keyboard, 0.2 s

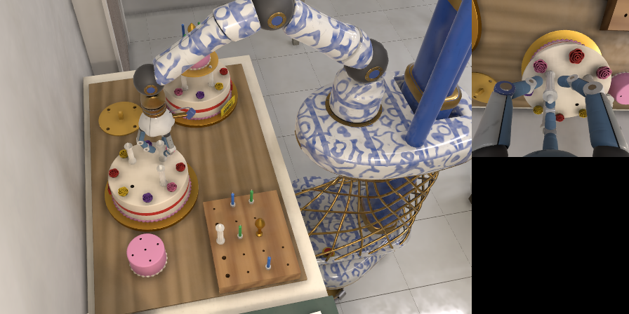R -203 1062 857, -1 100 0, -30 0 -95, 30, tips 0 -23 146, 19 11 146, -20 12 146. Base. Camera 1217, 0 79 61, 100 0 0

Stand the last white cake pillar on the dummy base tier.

> d4 r24 s5
